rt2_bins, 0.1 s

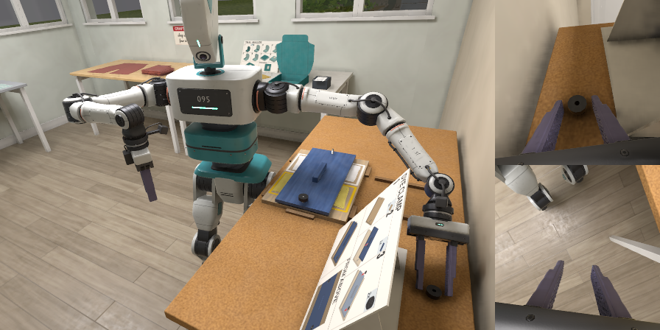R 422 -88 132, 0 0 -100, 70 72 0, 49. L 467 730 19, 77 -2 -64, -3 -100 0, 51. Base. Camera 1066 499 679, -81 -31 -50, -32 94 -6

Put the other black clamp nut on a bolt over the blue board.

0 128 128 128 128 128 128 158 128 128 128 128 128 128 234 128 128 128
